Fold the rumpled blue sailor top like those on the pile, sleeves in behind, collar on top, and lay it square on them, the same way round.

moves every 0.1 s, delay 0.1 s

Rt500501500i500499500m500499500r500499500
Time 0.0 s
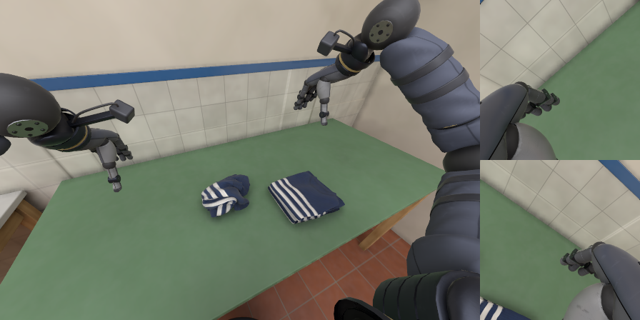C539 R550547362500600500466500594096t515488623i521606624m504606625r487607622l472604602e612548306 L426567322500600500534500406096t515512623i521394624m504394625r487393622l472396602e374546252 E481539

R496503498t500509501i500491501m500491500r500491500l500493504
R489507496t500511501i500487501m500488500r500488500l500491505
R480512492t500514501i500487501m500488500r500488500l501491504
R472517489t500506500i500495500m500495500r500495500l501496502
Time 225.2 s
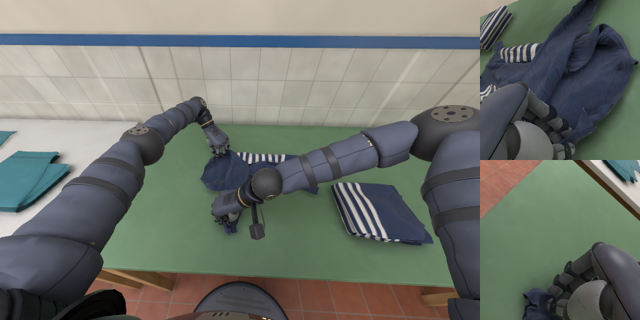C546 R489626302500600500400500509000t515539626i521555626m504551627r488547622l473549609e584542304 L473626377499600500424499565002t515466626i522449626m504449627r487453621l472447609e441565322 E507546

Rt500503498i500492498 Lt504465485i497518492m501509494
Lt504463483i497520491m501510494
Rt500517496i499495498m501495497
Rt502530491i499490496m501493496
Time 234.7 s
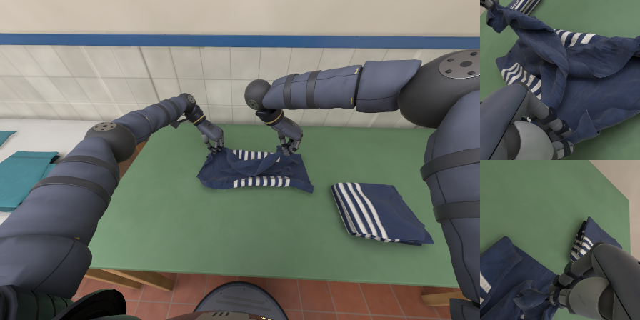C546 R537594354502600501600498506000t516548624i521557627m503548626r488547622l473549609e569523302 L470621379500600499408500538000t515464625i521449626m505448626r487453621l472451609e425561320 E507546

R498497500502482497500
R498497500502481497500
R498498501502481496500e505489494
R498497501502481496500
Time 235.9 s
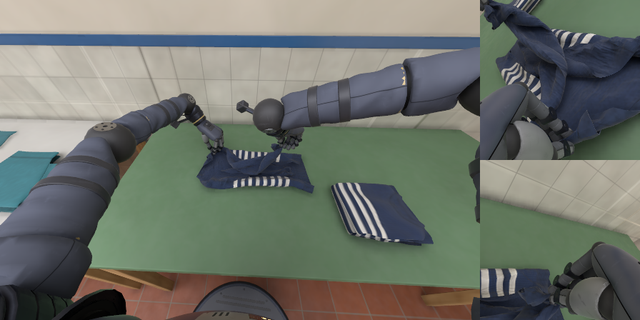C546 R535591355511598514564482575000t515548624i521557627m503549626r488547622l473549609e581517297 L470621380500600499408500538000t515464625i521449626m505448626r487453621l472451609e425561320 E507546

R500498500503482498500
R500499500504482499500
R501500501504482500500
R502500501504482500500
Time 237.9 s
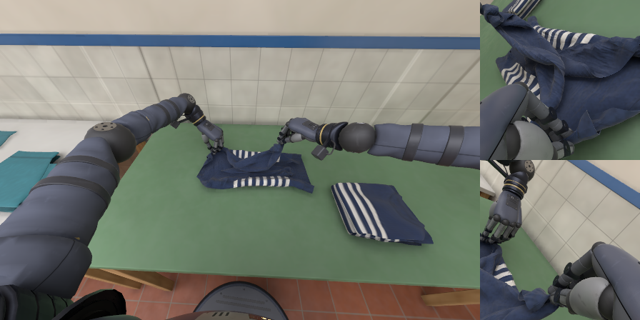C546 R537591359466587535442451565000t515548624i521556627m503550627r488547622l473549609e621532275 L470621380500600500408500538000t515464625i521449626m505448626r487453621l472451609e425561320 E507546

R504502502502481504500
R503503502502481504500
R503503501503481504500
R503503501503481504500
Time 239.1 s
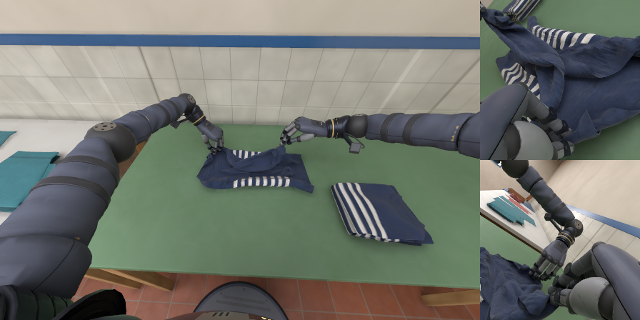C546 R539593360440579512422439515000t514549624i521555627m503551627r488547622l473549609e610536287 L470621380500600500408500538000t515464625i521449626m505448626r487453621l472451609e425561320 E507546

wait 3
R502502500499499499500
R504506501499497497500
R505510502499495495500
R507513503499494494500
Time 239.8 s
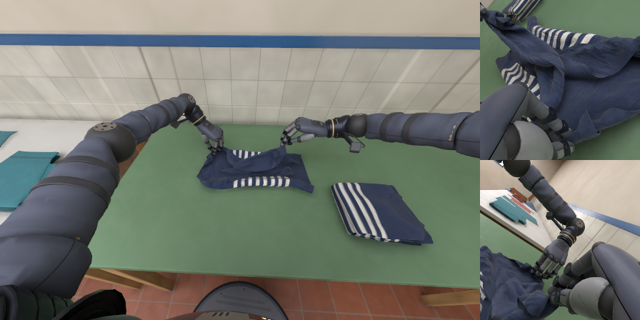C546 R541595360442581510420441514000t514549624i521555627m503551627r488547622l473549609e608536289 L470621380500600500408500538000t515464625i521449626m505448626r487453621l472451609e425561320 E507546

R508514503500494494500
R509514503500494494500
R508514503499494493500
R508514503499494493500
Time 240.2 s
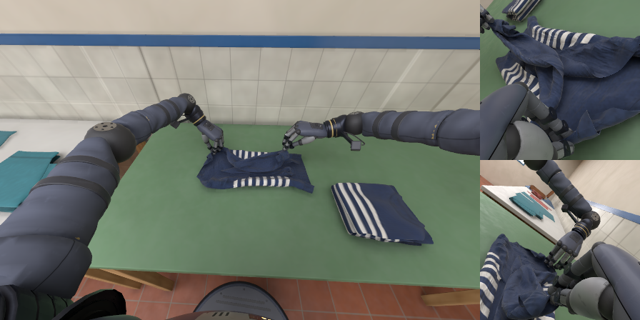C546 R544601361449586504414449506000t514549624i521555627m503551627r488547622l473549609e603538294 L470621380500600500408500538000t515464625i521449626m505448626r487453621l472451609e425561320 E507546

R507514504500494493500
R507514504500494493500
R506515503500494494500
R506515503500494494500
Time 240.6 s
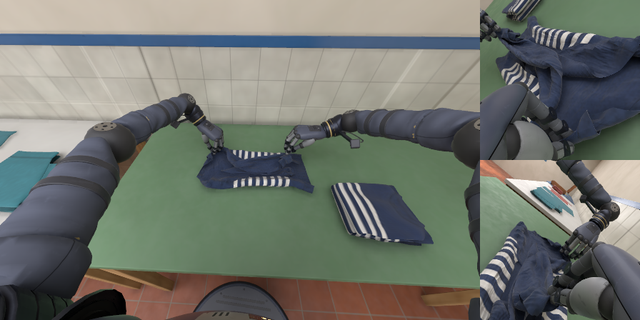C546 R548608363458591499409458499000t514549624i521555627m503552627r488547622l473549609e597542298 L470621380500600500408500538000t515464625i521449626m505448626r487453621l472451609e425561320 E507546

R506515503500493493500
R506514503501494493500
R504512503501495495500
R503508503500497498500
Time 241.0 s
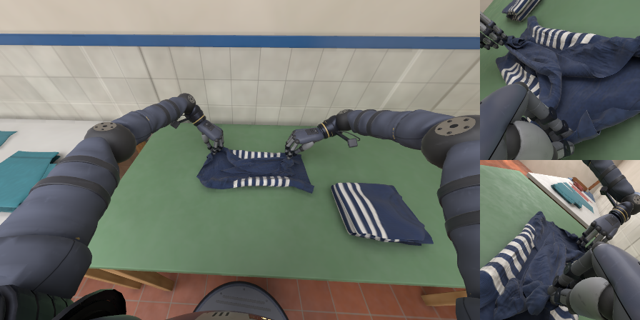C546 R551614364467594497406467490000t514549624i521555627m503552628r488547622l473549609e591546302 L470621379500600500408500538000t515464625i521449626m505448626r487453621l472451609e425561320 E507546

R501504502500498499500
R500501501
R500500500500500500500
hold
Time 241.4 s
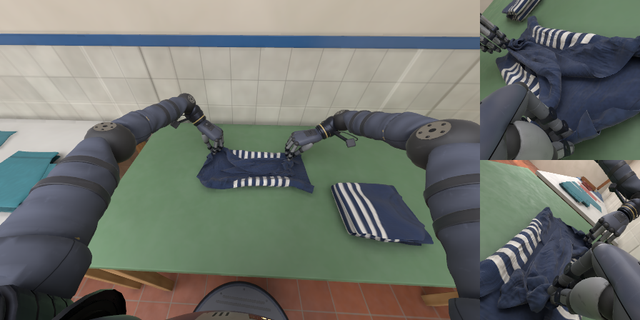C546 R551616365468595496406468487000t514549624i521555627m503552628r488547622l473549609e589547303 L470621379500600500408500538000t515464625i521449626m505448626r487453621l472451609e425561320 E507546

hold
hold
R501501499
R503503498
R504506498500501502500
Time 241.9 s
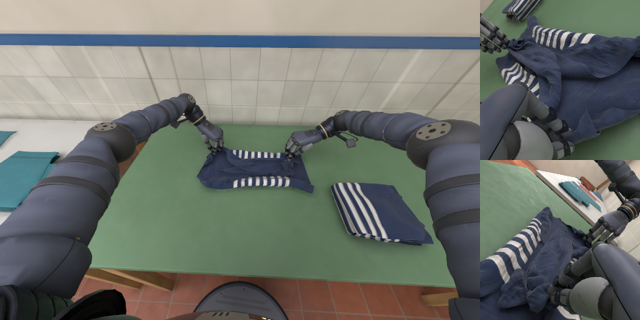C546 R552616365468595496406468488000t514549624i521555627m503552628r488547622l473549609e590548302 L470621379500600500408500538000t515464625i521449626m505448626r487453621l472451609e425561320 E507546

R505508499500502503500
R505509499500501504500
R505508500500501504500
R504507499499501503500
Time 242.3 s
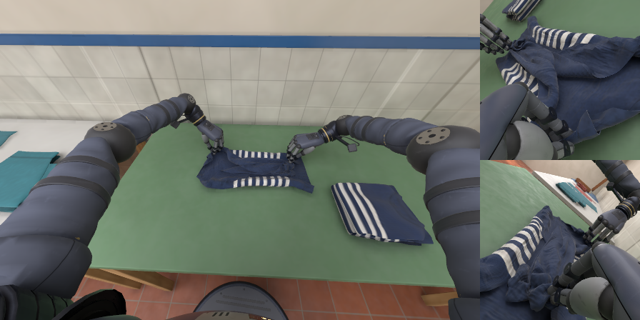C546 R554620364463593496408463489000t514549624i521555627m503552628r488547622l473549609e591552302 L470621380500600500408500538000t515464625i521449626m505448626r487453621l472451609e425561320 E507546

R502505500499501502500
R501503499
hold
R500499500
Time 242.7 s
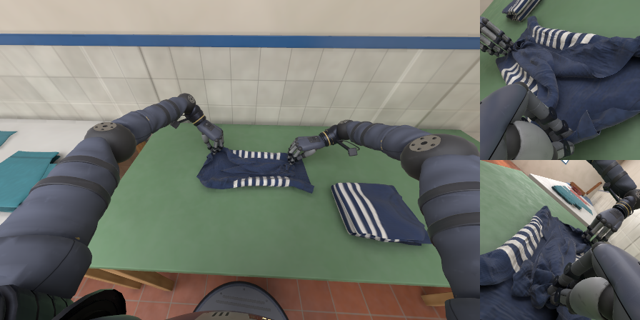C546 R555622364461592496409461491000t514549624i521555627m503552628r488547622l473549609e592554302 L470621379500600500408500538000t515464625i521449626m505448626r487453621l472451609e425561320 E507546

hold
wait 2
Rt505530484i498479491m502486493
Rt503517492i499487494m502494495r499505500l498505501
Rt501494500i499504500m501506498r500512500l498511501
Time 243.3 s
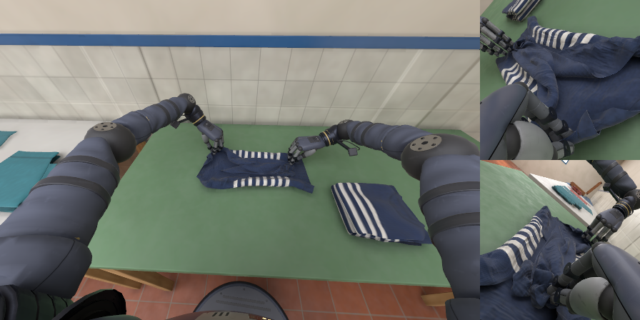C546 R554622364461592496408461491000t515549624i523555626m505552628r487548622l473550609e592554302 L470621380500600500408500538000t515464625i521449626m505448626r487453621l472451609e425561320 E507546

Rt500480501i498507499m500508497r500516501l499518501
Rt500478501i498513500m500513498r501511500l500512500
Rt500480500i499509499m500512499r500508499l501507499
Rt500491499i500505499m500507500r500505499l501504499
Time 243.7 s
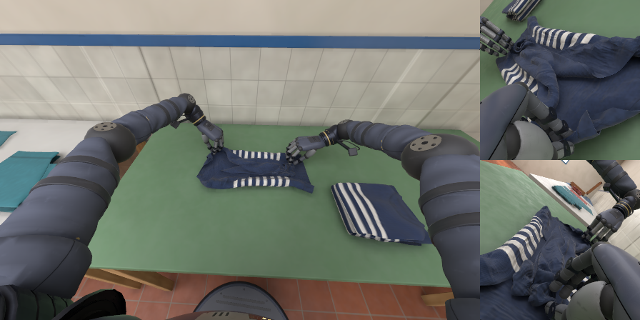C546 R554622364461592496408461491021t515529625i521566626m504565625r488563622l472565609e592554302 L470621380500600500408500538000t515464625i521449626m505448626r487453621l472451609e425561320 E507546

Rt500498500i500500499m500501500
hold
hold
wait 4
R500496499 L500499500500499499500
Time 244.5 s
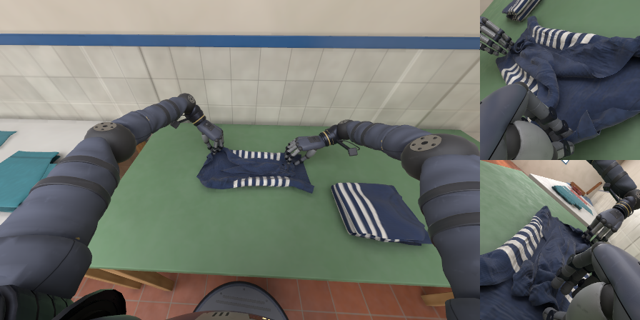C546 R554622364461592496408461491024t515527625i521566625m504566625r487567622l472568609e591554302 L470621380500600500408500538000t515464625i521449626m505448626r487453621l472451609e425561320 E507546

R500492499501501501500 L499499500499498497500
R501487498501502501500 L499500500498498495500
R501484497 L498500500498497494500
R500482497500502500500 L499499500498497494500
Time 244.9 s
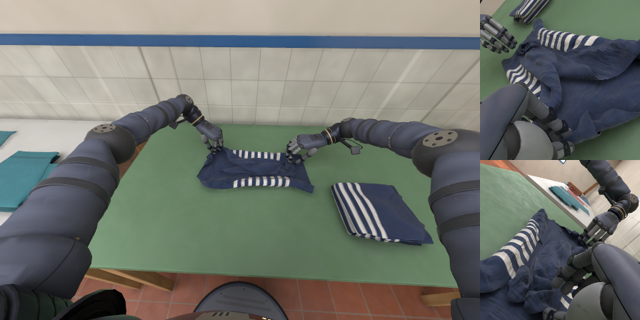C546 R555617363460592497409460492024t515527625i521566625m504566625r487567622l472568609e594549300 L470621380506600497407507535000t514464625i521449626m505448626r487453621l472451609e424562319 E507546

R497483496 L498499500498497494500
R491484493500501500500 L498500500498497494500
R485486490500502499500 L498500500498498494500
R476488485500502498500e503471492 L499500500498499494500
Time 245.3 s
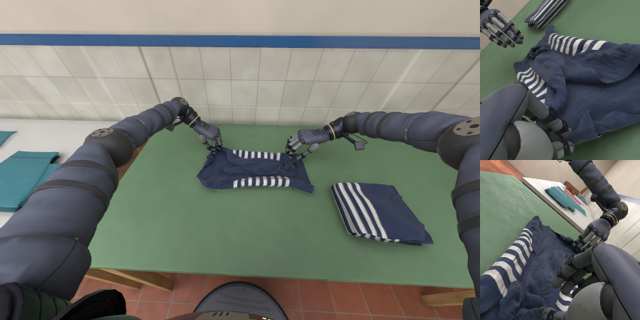C546 R551610360461592498408461495024t515527625i521566625m504566625r487567622l472568609e598540297 L469621379516599495406517531000t514464625i521449626m505448626r487453621l472451609e423565319 E507546

R469489482500501497500 L499500500498499494500
R466489481500501497500 L498500500498499494500
R467489482500501497500 L498500499498499494500
R467490482500501497500 L499500500498499494500
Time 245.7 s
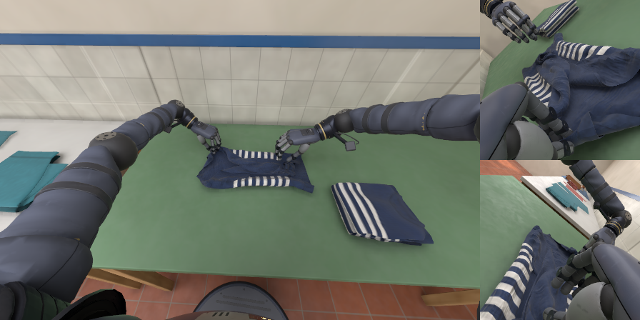C546 R537605353465594499406465497024t515527625i521566625m504566625r487567622l472568609e597528294 L469621379525597492408526529000t514464625i521449626m505448626r487453621l472451609e424567318 E507546

R466491482500501497500 L498500500498499494500
R465493483500500496500 L499501500498499494500
R465496485500500496500 L499502500499498494500
R464499488500500497500 L499502500499497495500
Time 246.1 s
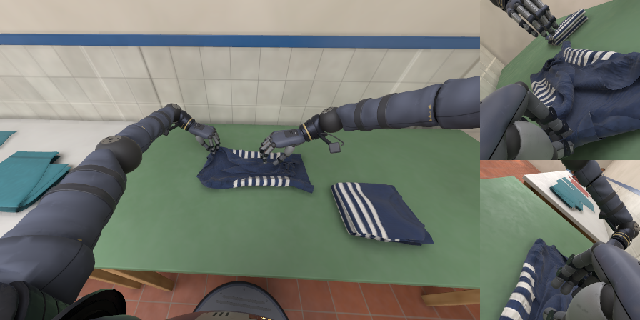C546 R522602345471596499404471497024t515527625i521566625m504566625r487567622l472568609e592520293 L469621379534594490410535527000t514464625i521449626m505448626r487453621l472451609e425570318 E507546

R463502489500499497500 L497502499499496495500e492510497
R462503490500499497500 L498502499498496494500
R462503490501499497500 L498502499498496494500
R462503489501499497500 L499502500499496495500
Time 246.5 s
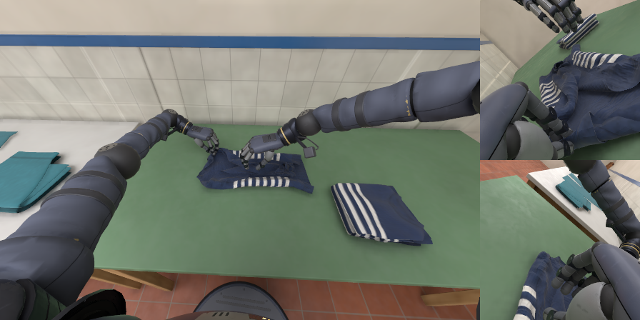C546 R506604340475597499403475496024t515527625i521566625m504566625r487567622l472568609e582518296 L469623379542590490412543520000t514464625i521449626m505448626r487453621l472451609e423574317 E507546

R463502489500499497500 L499502500499496495500e492511495
R463502489500499496500 L499501499499496494500
R463503489500499496500 L498502499499496494500
R470502491 L498501500499497495500
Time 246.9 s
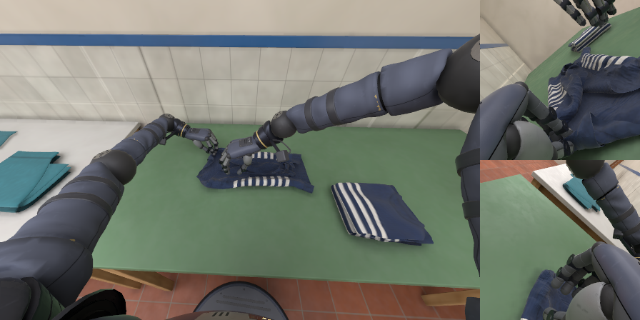C546 R490605335481598499402481494024t515527625i521566625m504566625r487567622l472568609e569515298 L468623379550586492415551515000t514464625i521449626m505448626r487453621l472451609e419578314 E507546

R479501494500500499500 L499502499499498497500
R490501497
R498500500501500500500
hold
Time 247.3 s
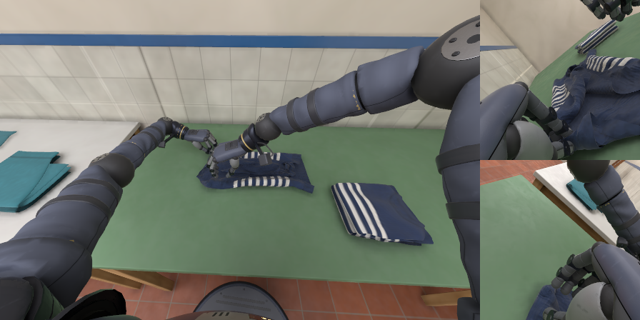C546 R485606334482598499402482494024t515527625i521566625m504566625r487567622l472568609e565514299 L468623379552585492416553513000t514464625i521449626m505448626r487453621l472451609e418579314 E507546

R500500500500500500500
R500500499
L501500500501502502500
L501500500502504505500
L502500500503507508500
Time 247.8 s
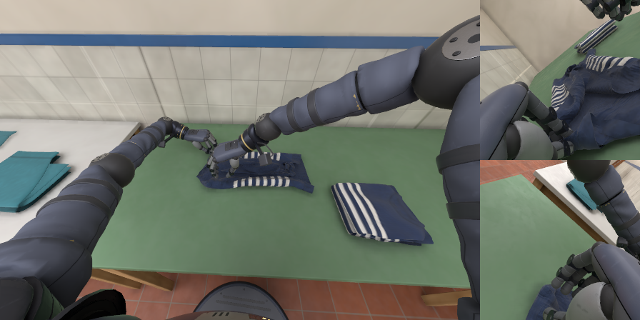C546 R485606334482598499402482494024t515527625i521566625m504566625r487567622l472568609e565514299 L468623379550586492415551515000t514464625i521449626m505448626r487453621l472451609e420578315 E507546

L503501500504510510500
L503501500504511511500
L502502500504511512500
L502502500504511512500
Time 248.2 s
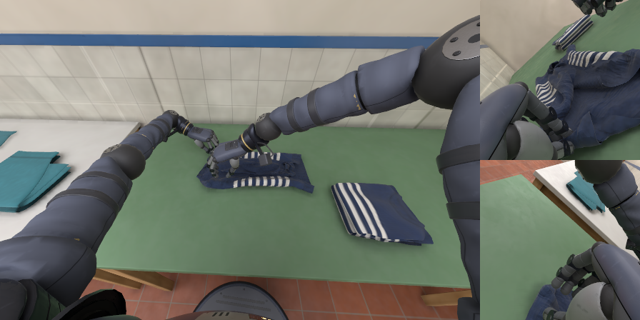C546 R485606334482598499402482494024t515527625i521566625m504566625r487567622l472568609e565514299 L468624379536593491412537530000t514464625i521449626m505448626r487453621l472451609e431573319 E507546

L503501499504511511500
L503500498504511511500
L502500498504510511500
L502501498504508509500
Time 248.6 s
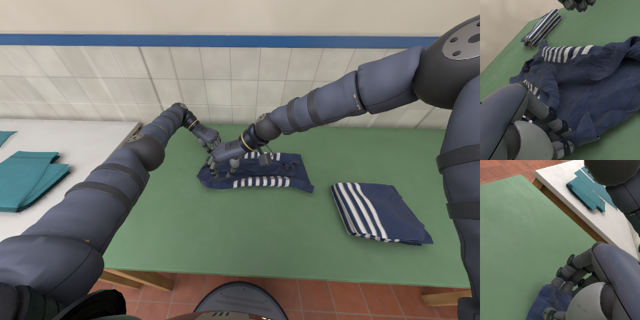C546 R485605334482598499402482494024t515527625i521566625m504566625r487567622l472568609e564514299 L469625378518598492413519546000t515464625i521449626m505448626r487453621l472451609e441568321 E507546

L501501499502506507500
L500501499501504504500
hold
L500500500
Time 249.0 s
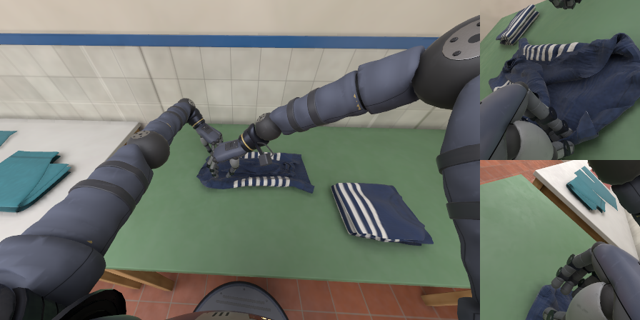C546 R485605334482598499402482494024t515527625i521566625m504566625r487567622l472568609e564514299 L469625378509599494416511553000t515464625i521449626m505448626r487453621l472451609e443567321 E507546

hold
hold
hold
hold
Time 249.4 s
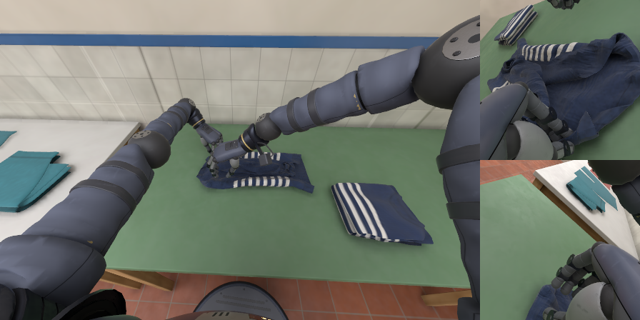C546 R485606334482598499402482494024t515527625i521566625m504566625r487567622l472568609e565514299 L469625378509599494416511553000t515464625i521449626m505448626r487453621l472451609e444567321 E507546

Lt505465483i498519491m500510495
Lt503475489i499509496m499504497r500495501l499496501
Lt501494497i500497499m499494499r499487501l500492501
Lt501507499i500488500m500489499r499484501l500485500
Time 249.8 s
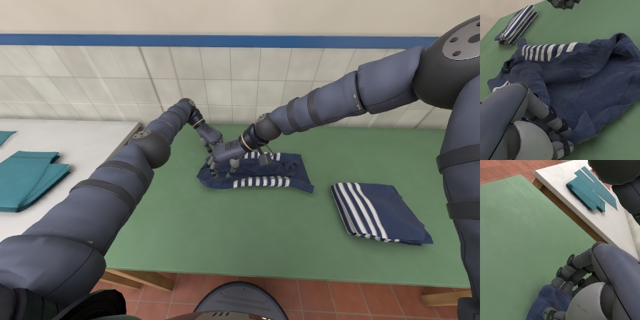C546 R485605334482598499402482494024t515527625i521566625m504566625r487567622l472568609e565514299 L469625378509599494416511553001t514463625i521447626m504447626r487451621l472449609e444567321 E507546

Lt501509500i500486500m500489500r500487500l500489500
Lt501511500i499488499m500491500r501492500l501494499
Lt500505500i500496499m500497500l500495500
Lt500501500i500501499
